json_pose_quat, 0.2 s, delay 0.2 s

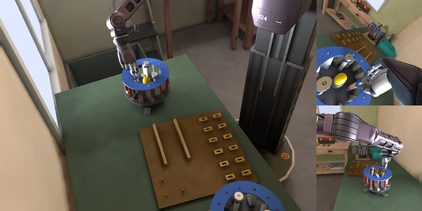R 485 -390 1054, 0 0 -100, 50 87 0, 17, tips 12 22 104, 20 52 106, 5 53 105, -9 36 47, -18 35 42. Base. Camera 1107 347 1853, -48 -48 -73, -63 77 -9
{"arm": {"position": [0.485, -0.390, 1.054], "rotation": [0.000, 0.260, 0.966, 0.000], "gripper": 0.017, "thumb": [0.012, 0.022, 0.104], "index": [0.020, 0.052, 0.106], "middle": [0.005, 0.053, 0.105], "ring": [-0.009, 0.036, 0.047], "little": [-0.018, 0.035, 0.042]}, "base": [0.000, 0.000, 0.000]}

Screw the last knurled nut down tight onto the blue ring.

{"arm": {"position": [0.484, -0.389, 1.049], "gripper": 0.003, "thumb": [0.013, 0.036, 0.100], "index": [0.018, 0.045, 0.103], "middle": [0.005, 0.046, 0.102]}}
